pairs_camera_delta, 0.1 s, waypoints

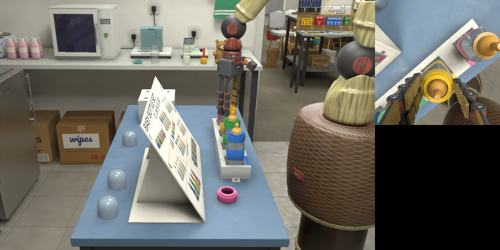R 147 -62 1284, -1 92 39, 61 -30 73, 54. Base. Camera 578, 1 -92 -39

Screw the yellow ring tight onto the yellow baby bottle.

position x=+0 y=+2 z=+1 rotation rx=-0.6 ry=+35.4 rz=+15.2 grip=-13 | base forward=+0 left=+0 turn_left=+0.0
